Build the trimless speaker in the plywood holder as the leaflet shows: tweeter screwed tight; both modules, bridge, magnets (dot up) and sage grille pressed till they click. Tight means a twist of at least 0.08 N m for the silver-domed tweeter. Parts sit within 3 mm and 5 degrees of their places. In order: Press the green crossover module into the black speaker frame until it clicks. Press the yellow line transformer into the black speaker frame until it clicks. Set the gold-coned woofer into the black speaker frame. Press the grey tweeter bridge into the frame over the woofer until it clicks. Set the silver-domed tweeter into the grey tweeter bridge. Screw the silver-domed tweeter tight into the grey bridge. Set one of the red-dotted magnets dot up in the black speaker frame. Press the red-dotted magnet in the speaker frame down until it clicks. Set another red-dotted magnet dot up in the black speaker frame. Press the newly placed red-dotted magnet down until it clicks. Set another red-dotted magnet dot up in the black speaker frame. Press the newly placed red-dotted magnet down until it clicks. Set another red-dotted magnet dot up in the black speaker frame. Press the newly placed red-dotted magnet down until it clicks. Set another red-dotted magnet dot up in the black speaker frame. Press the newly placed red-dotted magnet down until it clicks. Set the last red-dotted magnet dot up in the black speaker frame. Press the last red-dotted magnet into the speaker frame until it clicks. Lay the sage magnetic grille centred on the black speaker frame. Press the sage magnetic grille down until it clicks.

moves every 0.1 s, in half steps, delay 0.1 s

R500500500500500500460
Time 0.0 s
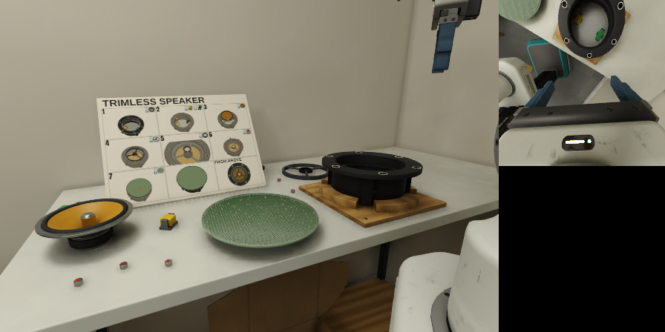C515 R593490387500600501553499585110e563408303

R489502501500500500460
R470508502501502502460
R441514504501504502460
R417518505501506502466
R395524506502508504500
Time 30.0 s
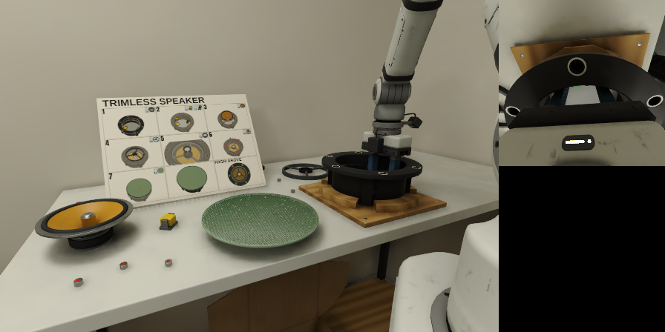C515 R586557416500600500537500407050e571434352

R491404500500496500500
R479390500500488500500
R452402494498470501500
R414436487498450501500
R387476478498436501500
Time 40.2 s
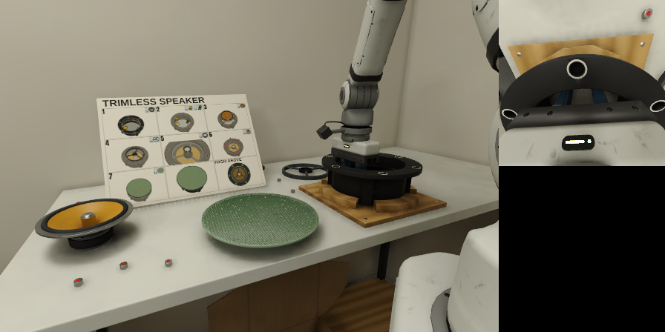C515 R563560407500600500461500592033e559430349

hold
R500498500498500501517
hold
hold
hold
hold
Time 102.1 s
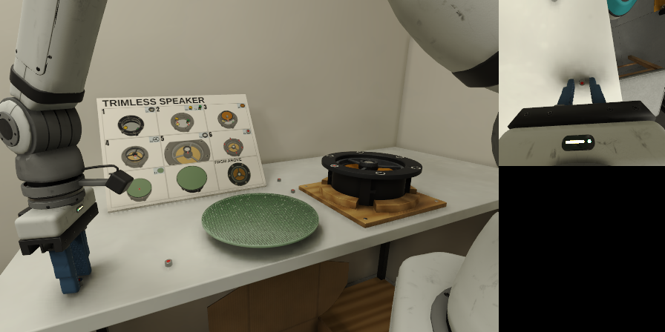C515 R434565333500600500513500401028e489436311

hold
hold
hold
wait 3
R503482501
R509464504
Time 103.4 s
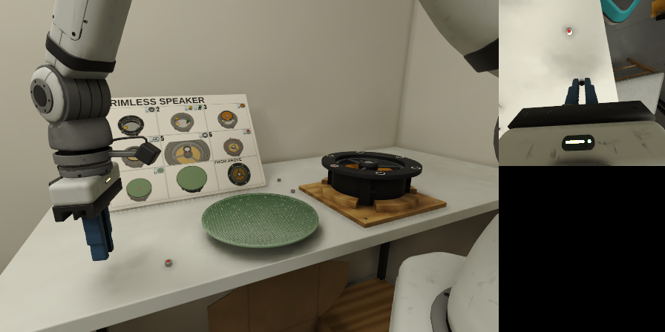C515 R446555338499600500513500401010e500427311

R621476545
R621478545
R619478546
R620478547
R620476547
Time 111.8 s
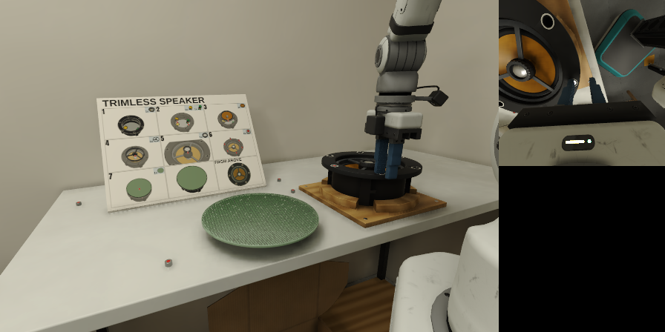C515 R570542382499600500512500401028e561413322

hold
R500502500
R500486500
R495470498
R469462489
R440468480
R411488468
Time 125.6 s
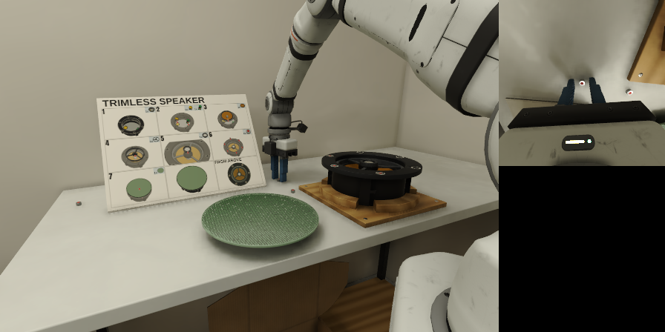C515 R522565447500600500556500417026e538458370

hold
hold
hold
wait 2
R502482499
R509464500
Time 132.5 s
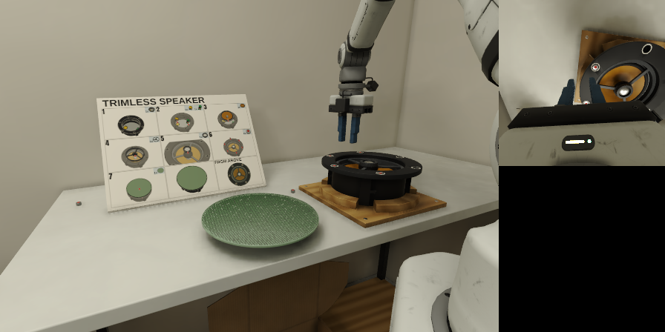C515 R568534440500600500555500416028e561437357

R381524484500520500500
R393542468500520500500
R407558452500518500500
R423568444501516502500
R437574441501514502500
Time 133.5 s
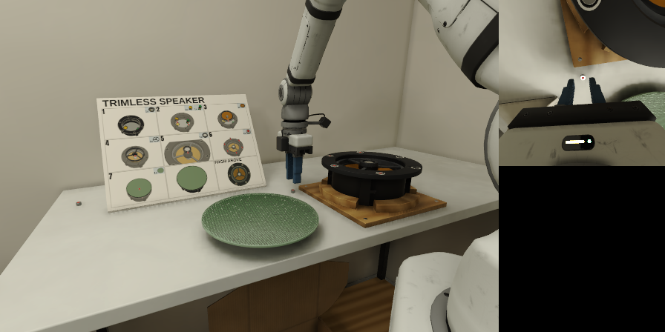C515 R529559423500600499532499405028e542438356

R500506500500500500500
hold
hold
hold
hold
R502512499
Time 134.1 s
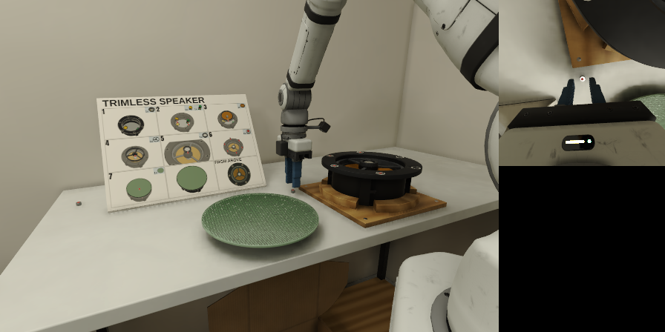C515 R529560423500600500532500405028e541439357

R501524497
R499526498
R498516501
R500506500
hold
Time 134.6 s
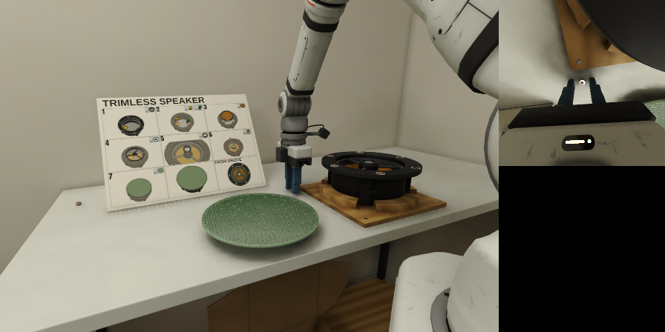C515 R529565423500600500532500405028e541441359

hold
R500500500500500500472
hold
hold
hold
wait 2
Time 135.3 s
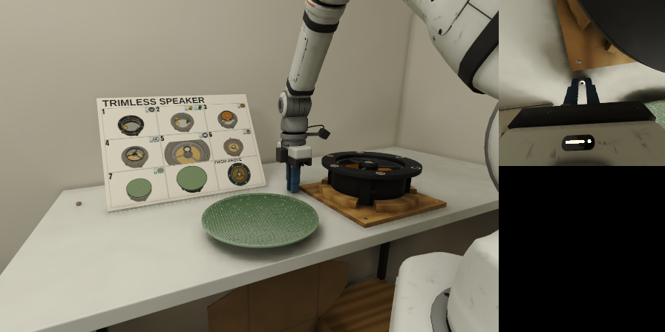C515 R529565423500600500532500405012e541441359

hold
hold
R502482499
R503462501
R511438499
R520422499
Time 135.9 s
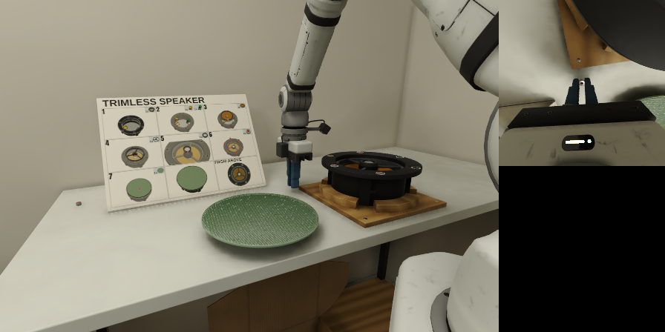C515 R529560423500600500532500405010e542439357

R532406497500498500500
R546400496
R568410496500496500500
R588430496
R605458497
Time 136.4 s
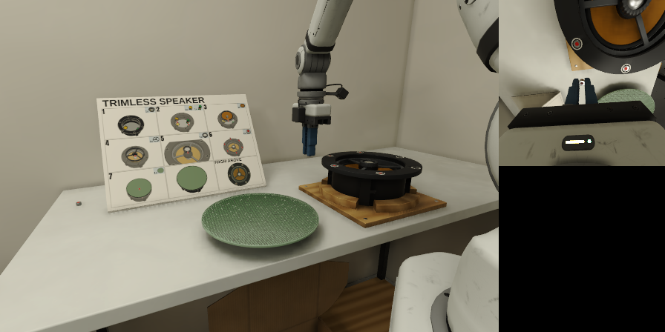C515 R541537422499600500534501406010e548428346

R614478497
R619490498
R619494498
R619494498
R616496497
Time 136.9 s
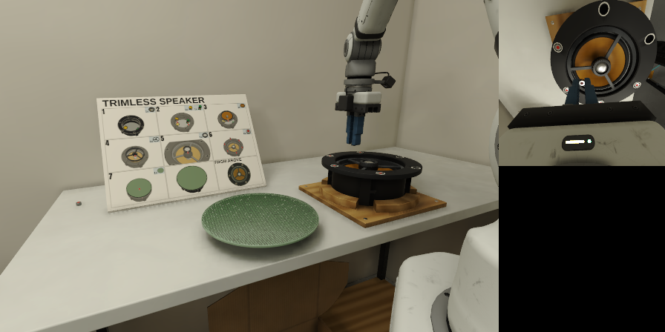C515 R571533421499600500534500406010e561425343

R614496497
R606498499
R588500499
R565504499
R538506498
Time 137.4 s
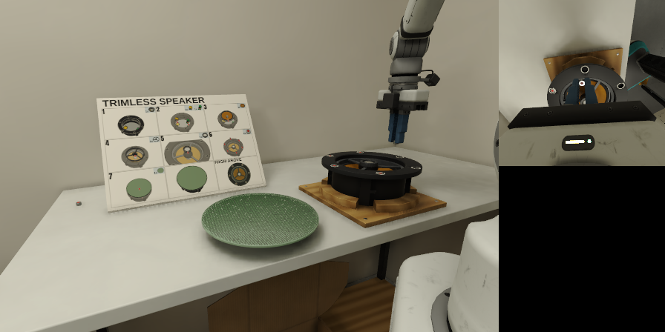C515 R597532421499600500534500406010e573427344

R515508499
hold
hold
R500500500
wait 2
R495508498
R492518497
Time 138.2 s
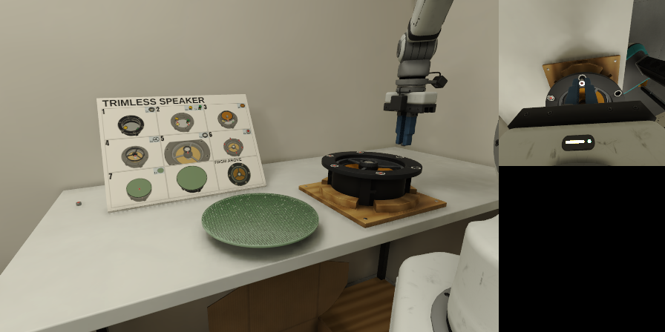C515 R600533421500600500534500406010e575429345

R492528497
R495532498
R496526497
R497516499
R500510500
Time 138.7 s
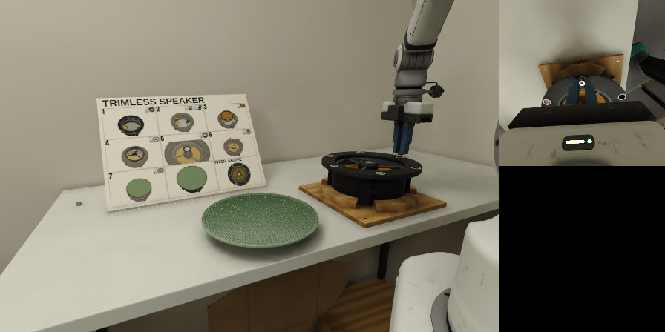C515 R599540420500600500534500406010e575430347

R500510500
R500508500
R500508500
R500506500
hold
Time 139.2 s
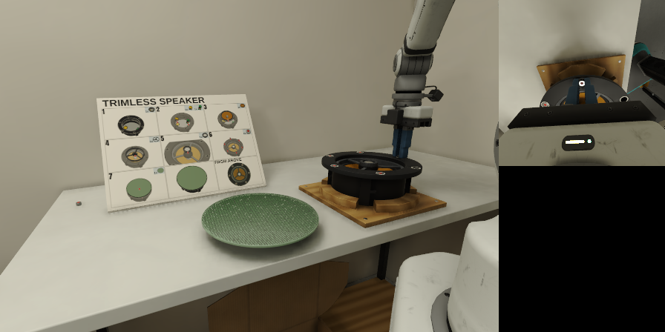C515 R599542420500600500534500406010e576431347

hold
R500500500500500500500
hold
hold
hold
R500500500500500500518
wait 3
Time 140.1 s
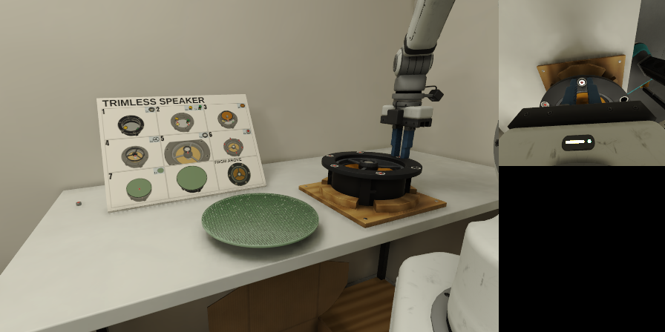C515 R599542420500600501534501406023e576431347

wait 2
R502498499
R502492495
R504486486498500501500
R508490477
R508500477
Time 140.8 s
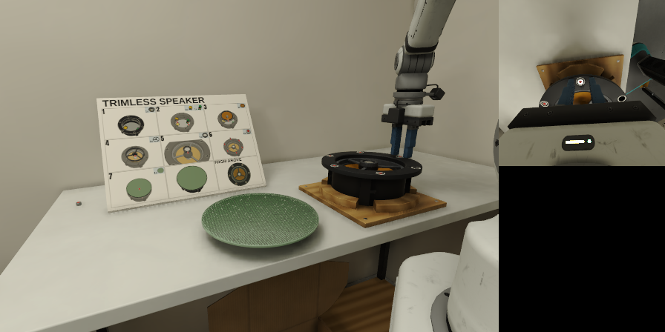C515 R599540419500600500534500406028e576430346

R506510486
R503512496
R500512500
R500508500
hold
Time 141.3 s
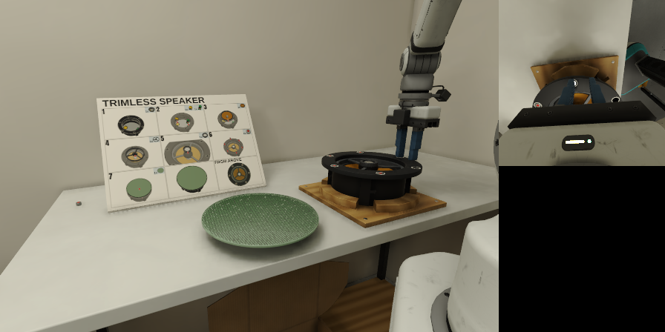C515 R600542416500600500534500406028e576429345

hold
R499488498
R493470499499498498500
R464456496501492497500
R430458492501486497500
R397476489502482495500
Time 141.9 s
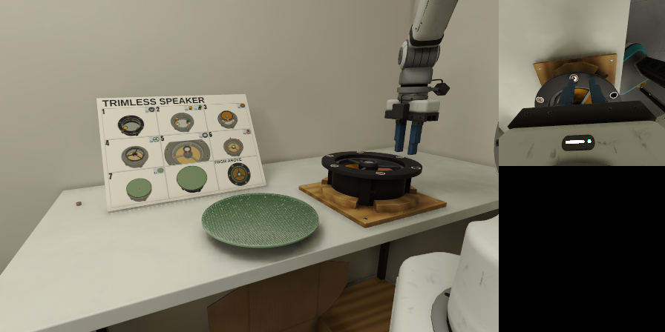C515 R598537416500600500536500407028e574427342

R378494488503478494500
R368504486503474494500
R367506484503474494500
R369506483503474494500
R368506486504476495500
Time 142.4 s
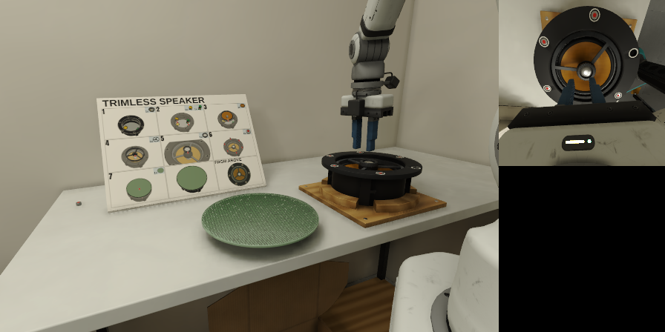C515 R567535412506600503554500416028e559421336

R368508486504476495500
R368508486504474495500
R367508484504474495500
R366506487505474497500
R366506487505476497500
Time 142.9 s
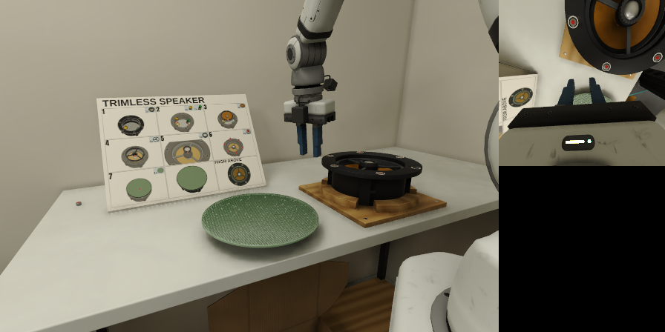C515 R533536408510599509571500430028e544419333

R366508487505476497500
R368508486505474497500
R366508487505474497500
R366508487505474497500
R366508487505474497500
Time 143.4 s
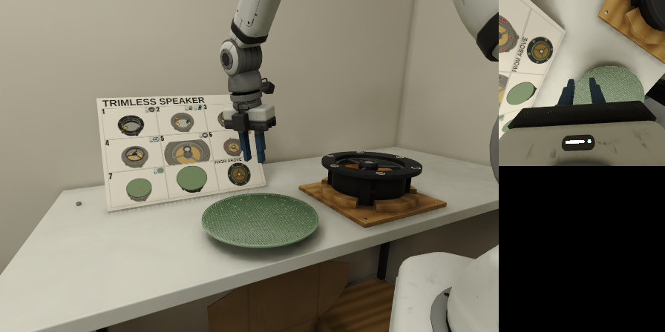C515 R499538405511598516585500447028e528423332

R366508487506476499500
R366506487508476498500
R366508487508474498500
R366508487506474499500
R366508487506474499500
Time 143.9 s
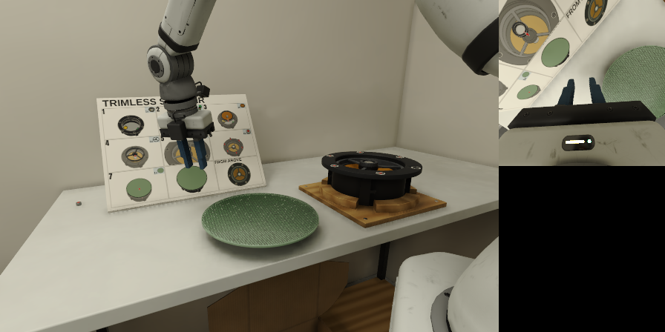C515 R464540401509597524595499467028e511430332

R366508487507474501500
R364508486507476501500
R365508488507476501500
R365508488507474501500
R365512492507472501500
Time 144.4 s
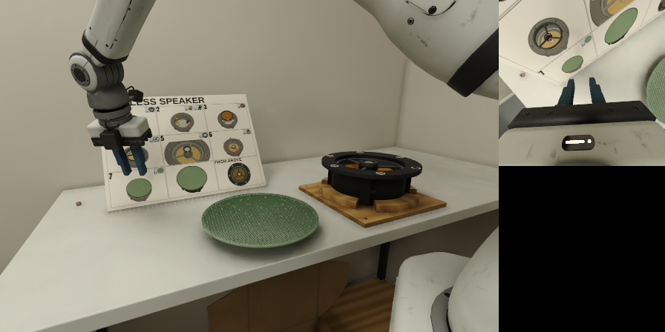C515 R430542397504595531599499489028e493443330

R367520509507466501500
R373532529505460502500
R392544553504454503500
R415552565504454503500
R443554559502464504500
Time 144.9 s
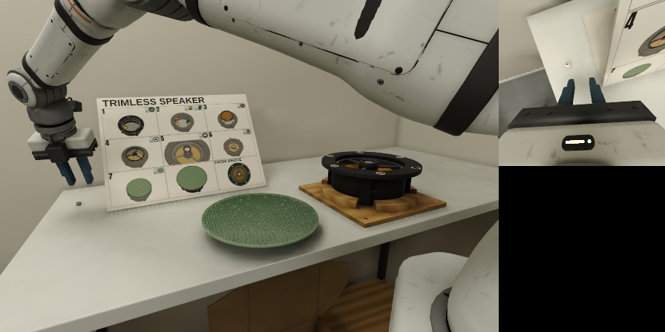C515 R397548401493593535598499521028e477468333

R464550544501476502500
R484534525501486502500
R496522509
R499508503
R500502500
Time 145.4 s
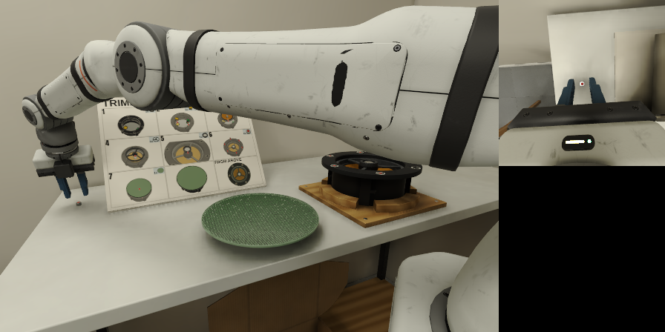C515 R388559410486593534592500540028e473491339

hold
hold
hold
hold
R502514499
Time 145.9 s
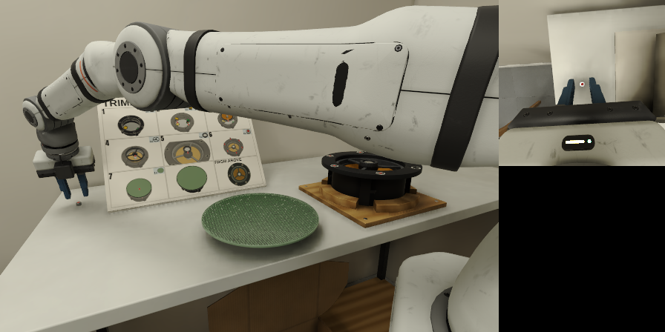C515 R388559410485593534592500540028e473491339

R502526499
R500526500
R498516501
hold
hold
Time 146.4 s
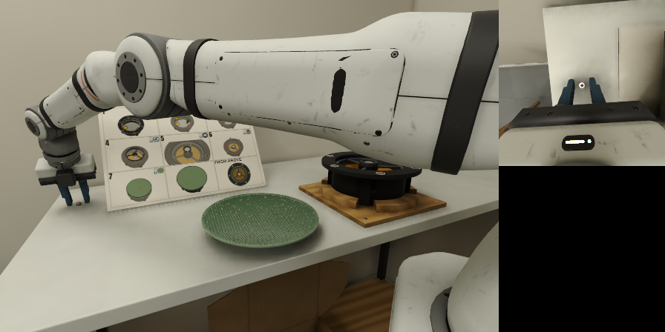C515 R388564410485593534592500540028e473494339

hold
R502498499500500500472
hold
hold
R500500500
hold
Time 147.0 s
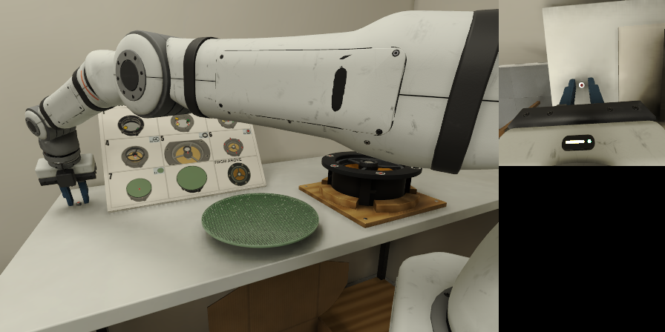C515 R388564410485593534592500540019e473493339

hold
hold
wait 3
R502482499
R505462493
R516440474
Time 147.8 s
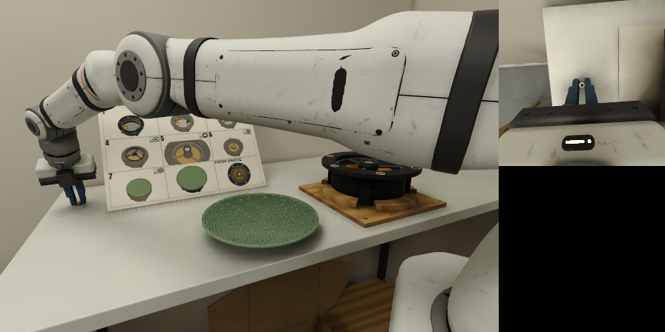C515 R388563410486593534592500540010e473493339

R532434454
R559432440
R584438440
R607454455499498498500
R622470474
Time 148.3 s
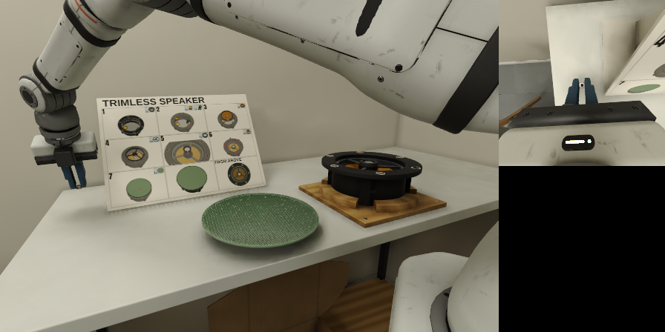C515 R399548399485593535592500540010e481460332

R630484490
R631488496
R632492501
R632492501
R632490501
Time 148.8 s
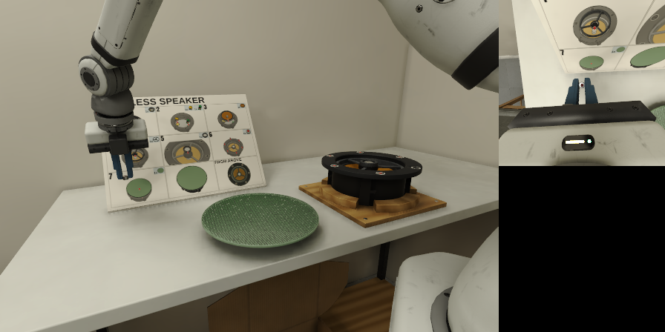C515 R431543396485593534591500541010e499435328

R631488499
R631490499500498500500
R629490500
R630490502
R630490502
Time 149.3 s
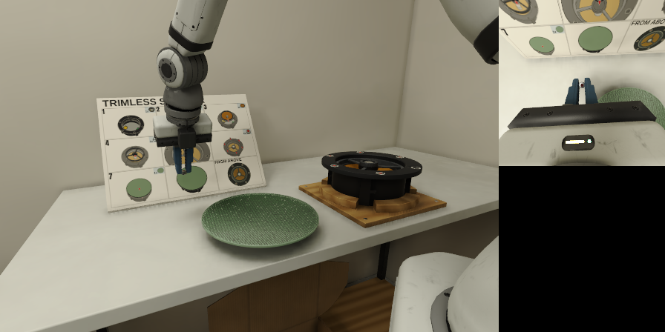C515 R465540396484593534591500542010e519422325

R629490500499500498500
R629488500
R629488500
R630490502
R632490501
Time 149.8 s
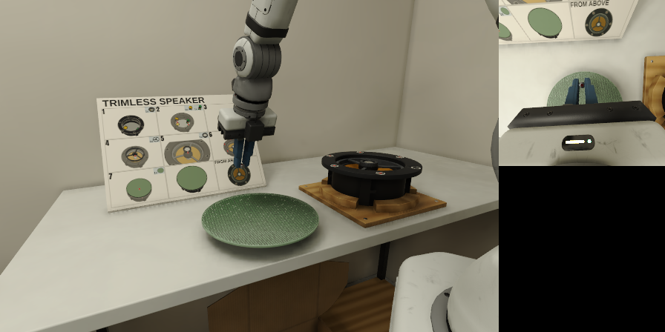C515 R498538396484593534591500542010e536415321

R632490501
R632490501
R630490502499498498500
R629492500
R629492500
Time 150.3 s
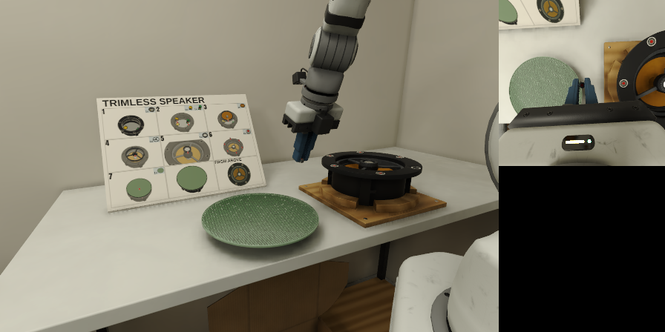C515 R531535396484593534591500542010e550411316

R631492499
R632490501
R630490502500500500500
R628492503
R624492503
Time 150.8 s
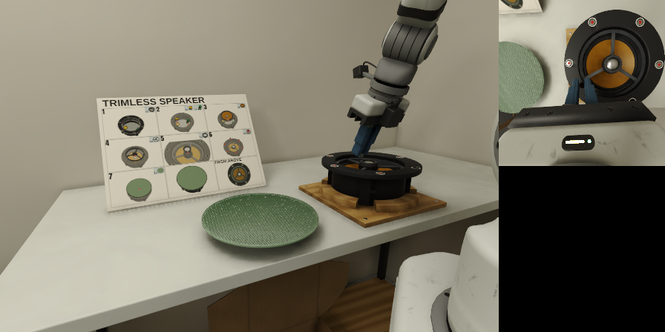C515 R564533396484593534590500543010e562411314

R616494502
R598496501
R573500502499498498500
R542506503
R519510501
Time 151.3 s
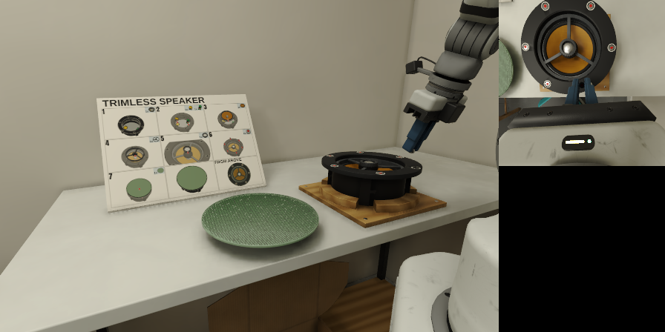C515 R591531396484593534590500543010e572413317

hold
hold
hold
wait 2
R500510500
R501520497
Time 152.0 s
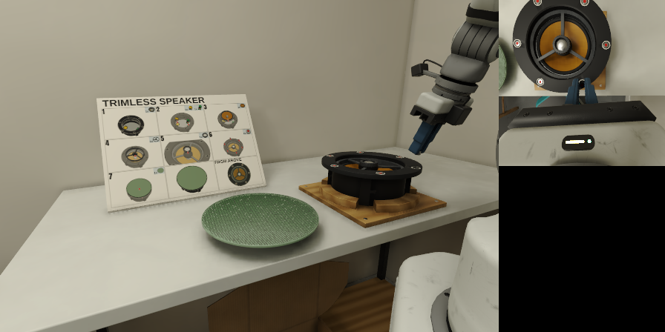C515 R594533396484593534590500544010e573413318

R501528497
R501530497
R499524498
R500516500
R500508500
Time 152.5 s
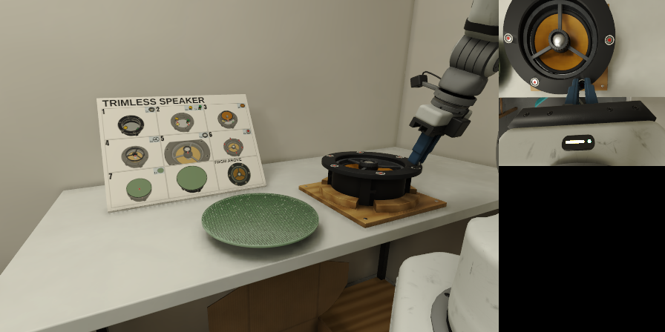C515 R594539396484593534590500544010e575415322

R500508500
R500508500
R500506500
hold
hold
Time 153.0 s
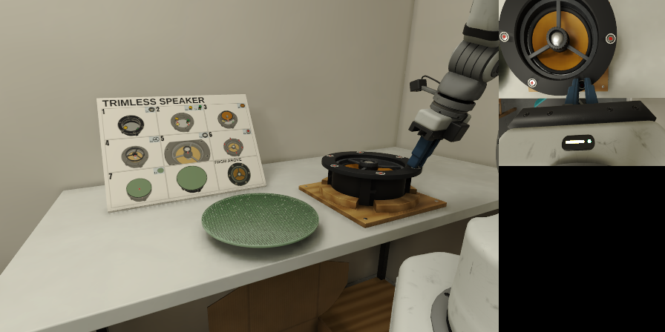C515 R594541396484593534590499544010e576416323

R500500500
hold
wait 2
R500500500500500500518
hold
hold
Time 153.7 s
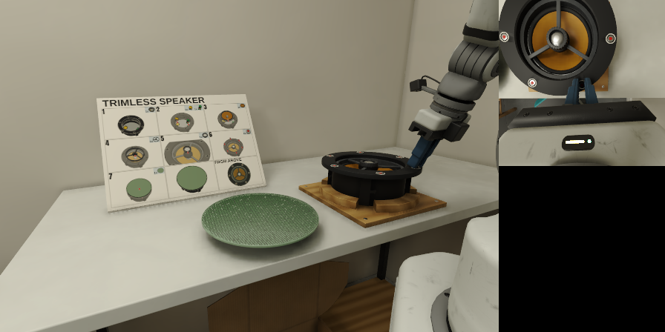C515 R594541396484593534590500544010e576416323

hold
hold
hold
R501498502
R505492504
R511488508
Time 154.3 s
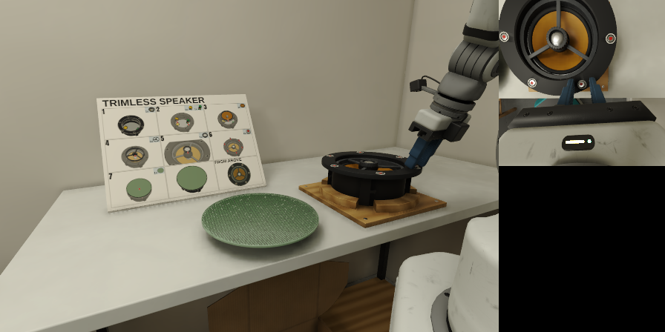C515 R594541396484593534590500544028e576416323

R518490513
R519500515
R513510511
R502514504
R500514500
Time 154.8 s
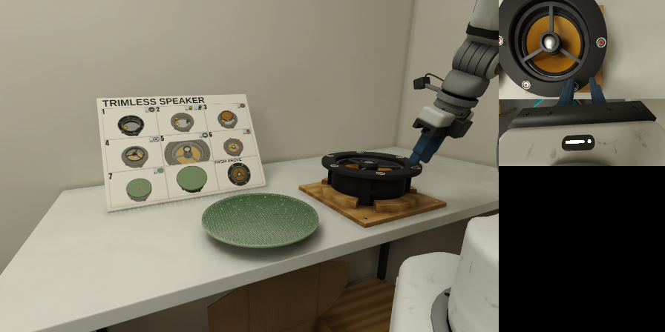C515 R597539399484593534590500544029e577417324

R500516500
hold
hold
R500506500
R498498501496500497500
